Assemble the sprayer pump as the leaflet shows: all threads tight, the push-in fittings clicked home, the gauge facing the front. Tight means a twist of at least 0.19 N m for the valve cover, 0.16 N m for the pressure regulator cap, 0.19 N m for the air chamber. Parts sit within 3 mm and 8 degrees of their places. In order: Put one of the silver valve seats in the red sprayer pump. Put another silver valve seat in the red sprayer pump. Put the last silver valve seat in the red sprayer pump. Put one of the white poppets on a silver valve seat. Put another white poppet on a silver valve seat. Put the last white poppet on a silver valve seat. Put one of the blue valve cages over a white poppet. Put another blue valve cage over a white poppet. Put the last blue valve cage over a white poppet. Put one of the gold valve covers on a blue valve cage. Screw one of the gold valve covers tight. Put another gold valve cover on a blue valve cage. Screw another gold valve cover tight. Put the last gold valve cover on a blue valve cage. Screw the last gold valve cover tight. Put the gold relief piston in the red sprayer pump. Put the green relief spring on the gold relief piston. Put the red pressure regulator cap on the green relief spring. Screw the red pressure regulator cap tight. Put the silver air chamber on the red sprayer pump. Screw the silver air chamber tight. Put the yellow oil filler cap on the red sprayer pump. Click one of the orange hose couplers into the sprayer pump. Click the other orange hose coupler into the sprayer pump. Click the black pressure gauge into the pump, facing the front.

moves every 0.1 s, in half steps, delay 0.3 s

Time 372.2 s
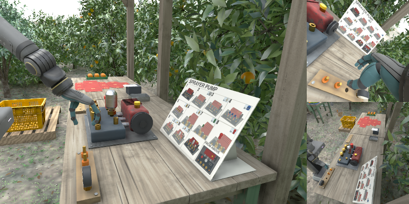C516 R446563404500600504599500513043t513511604i520567605m506567605e355474404

hold
R501524496500494500500t500502500i500498500m499498500
R501550489498490499500t500505500
R503580481496488499500t501515498i499493499m499494499
R503594474t500504500i500498500m500498500
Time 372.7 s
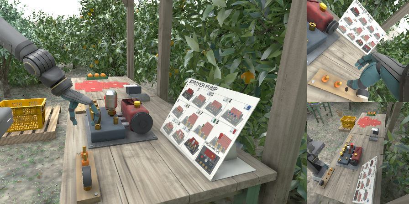C516 R446563404499600503599500513043t513511604i520567605m506567605e356474404

R503594472496496499500t499498500m500500501
R503584472t499493501i500502501
R501556481
R501530489i500501500
hold
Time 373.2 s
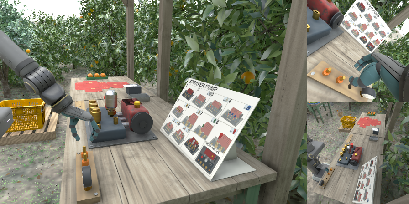C516 R446579400500600501598500518034t513517604i520563605m505564605e363481393

hold
hold
hold
R498524509
R497550518498500501500
